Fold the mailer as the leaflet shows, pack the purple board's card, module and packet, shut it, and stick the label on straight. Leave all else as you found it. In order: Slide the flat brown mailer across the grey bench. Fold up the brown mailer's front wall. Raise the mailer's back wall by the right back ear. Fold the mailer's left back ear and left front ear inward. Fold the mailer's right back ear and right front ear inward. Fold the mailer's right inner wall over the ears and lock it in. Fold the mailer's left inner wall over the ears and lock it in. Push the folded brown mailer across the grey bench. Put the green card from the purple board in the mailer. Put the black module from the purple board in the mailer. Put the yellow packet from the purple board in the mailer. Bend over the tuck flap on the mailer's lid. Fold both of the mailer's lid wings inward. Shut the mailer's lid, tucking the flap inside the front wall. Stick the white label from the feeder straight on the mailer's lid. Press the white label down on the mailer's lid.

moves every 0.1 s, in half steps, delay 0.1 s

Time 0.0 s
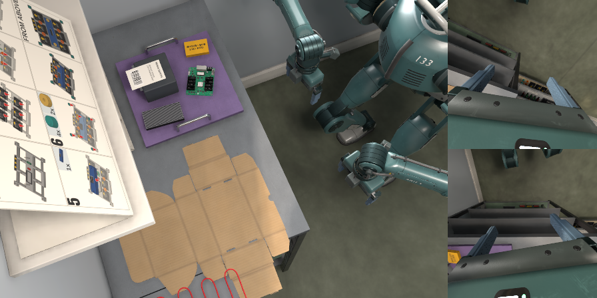C568 R548840434500600500556500417110e531796507 L582846357500600500556500417110e654801339

hold
R500494500 L500494500
R500480500e500482500 L500480500e500482500
R500464500e500464500 L500464500e500464500
R500452500e500452500 L500452500e500454500
R500450500e500452500 L500450500e500454500
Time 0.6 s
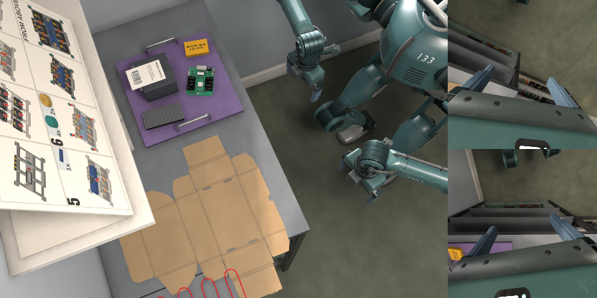C568 R548833434500600500556500417110e531790507 L582839357500600500556500417110e654795339

R500454500e500454500 L500454500e500454500
R500466500e499460501 L500464500e501458499
R500482500e499476501 L500482500e501474499
hold
hold
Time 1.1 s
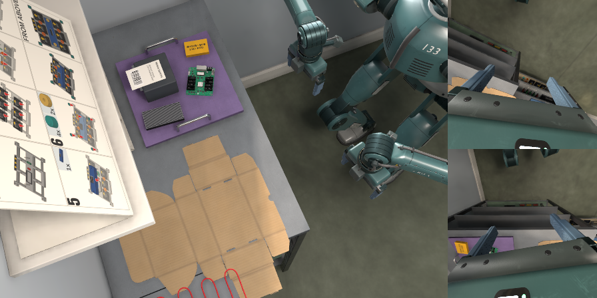C568 R548826434500600500556500417110e531782507 L582831357500600500556500417110e654787339

hold
hold
hold
R500500500 B501502499
B504506496
B507511493
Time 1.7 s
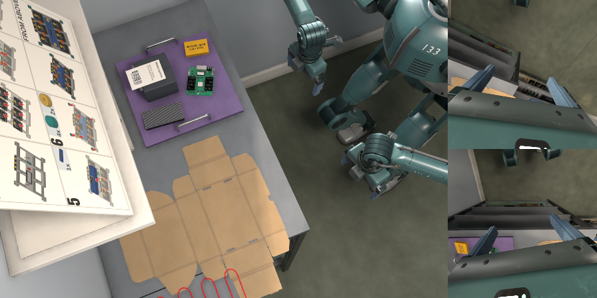C568 R548826434500600500556500417110e531782507 L582831357500600500556500417110e653787338

B510515490
B513520487
B516524484
B519528482
B521531480
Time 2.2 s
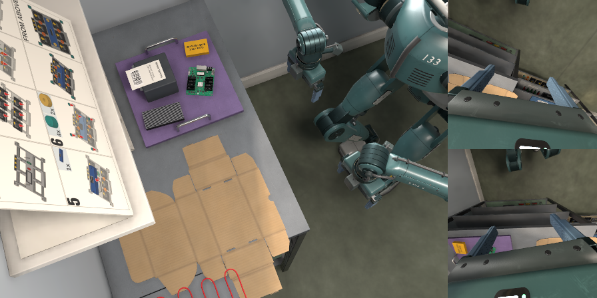C568 R547826427500600500552500414110e533782499 L577831348500600500552500415110e647787324

B523534478
B524535476
B525537475
B525538475
B526538475
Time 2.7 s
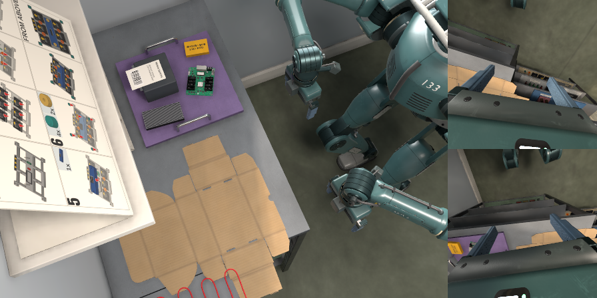C568 R543826413500600500544500410110e536782486 L567831333500600500545500411110e634787302

B526538475
B525537476
B523535477
B522532478
B520530480
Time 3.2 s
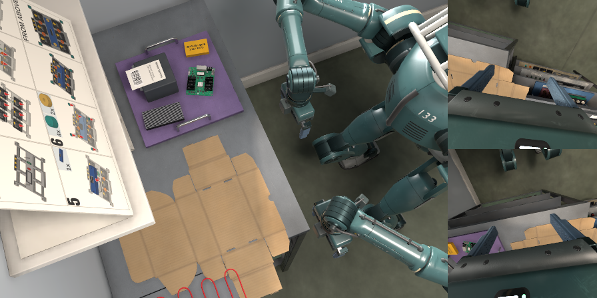C568 R539826399500600500536500407110e538782473 L555831317500600500537500407110e619787281

B518527482
B515523485
B513519488
B510514491
B506510493
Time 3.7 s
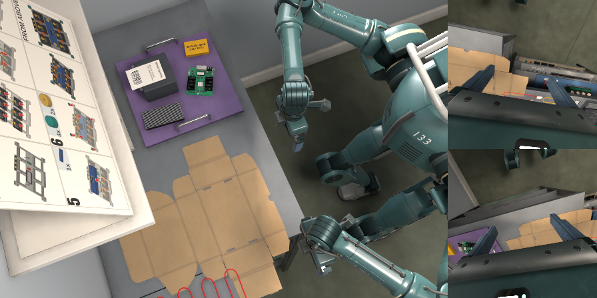C568 R535826390500600500531500405110e538782465 L546831307500600500531500405110e609787269

hold
hold
hold
hold
hold
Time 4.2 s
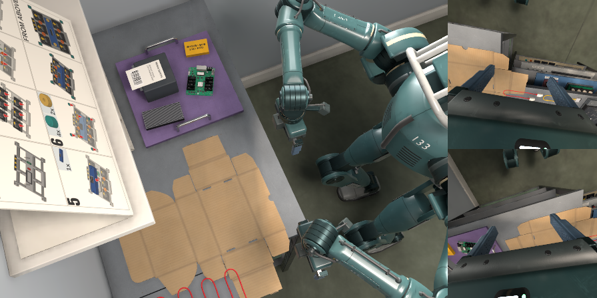C568 R534826389500600500530500405110e539782464 L545831306500600500531500405110e609787268

hold
L496502501
L489504502501504504500
L480506505500506508500
L470510506499508514500
L460512509499512517500
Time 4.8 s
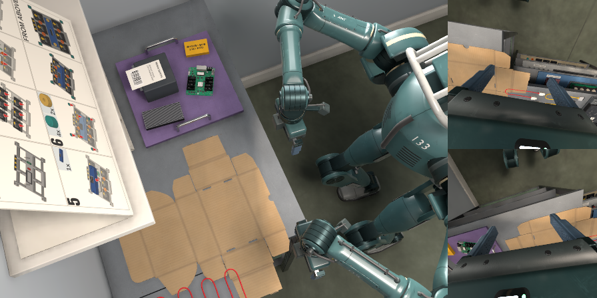C568 R534826389500600500530500405110e538782464 L542832307496600500528501404110e608788268

L450514510500518521500
L440514514499520525500
L431514516497524530500
L424512520495528534500
L418510523494532538500
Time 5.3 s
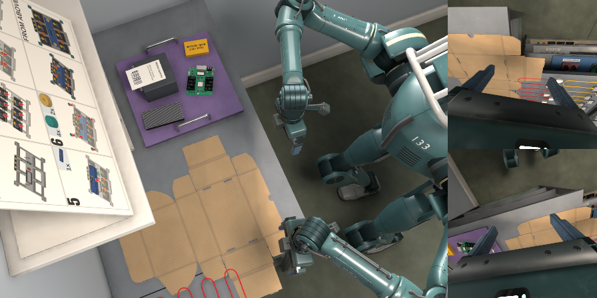C568 R534826389500600500530500405110e538782464 L527836310475597501509504401110e603792270

L411504527491536543500
L405498532486540547500
L402490537482544551500
L402480540477550555500
L401468543469554561500
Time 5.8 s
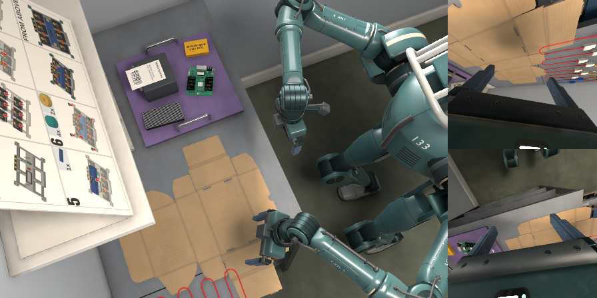C568 R534826389500600500530500405110e538782464 L503836319439579507475489404110e597797273

L404456549460556566500
L414444556450560570500
L426436559438560572500
L442434561430558574500
L454434568422556575500
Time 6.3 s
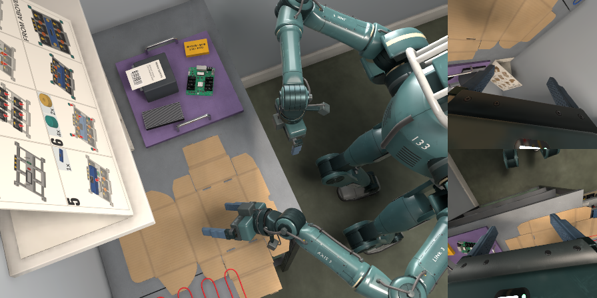C568 R534826389500600500530500405110e539782464 L481823333411539522456431443110e591801278

L468440572417554575500e475520523
L483452577413552573500
L497466581410550573500
L508482587406550574500
L520506587404550573500
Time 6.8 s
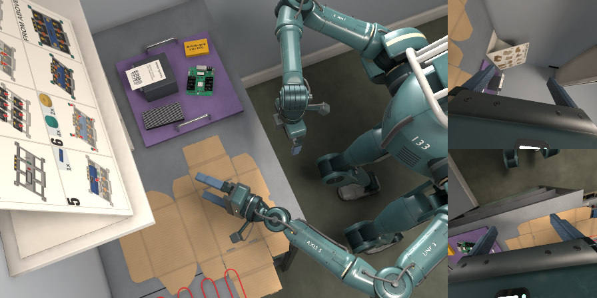C568 R534826389500600500530500405110e539782464 L476810353414506551509404526110e585804284

L527530584404550570500
L533550575403552569500
L536566564403554566500
L537582550405554562500e482506525
L532592533408554559500e480508526
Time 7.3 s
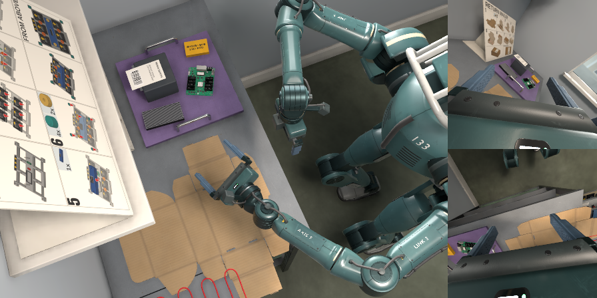C568 R534826389500600500530500405110e539782464 L483821372441518579575477562110e579806291

Re500500500 L528598513409554555500e483506526
L522598494410554549500e485500525
L514596477411552545500e485498525
L506588459416550538500e485498525
L501578448419548533500e488496522
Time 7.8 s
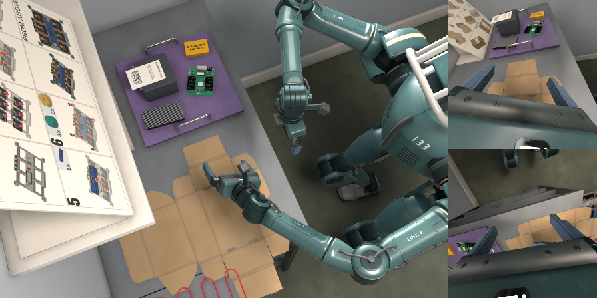C568 R534826389500600500530500405110e539782464 L489847372462559571587549506110e575807298

L496564439423546529500e486496523
L491552430427544523500e489494524
L488542427431540519500e488496522
L487530426435534515500e491492519
L487520429440530511500e492494518
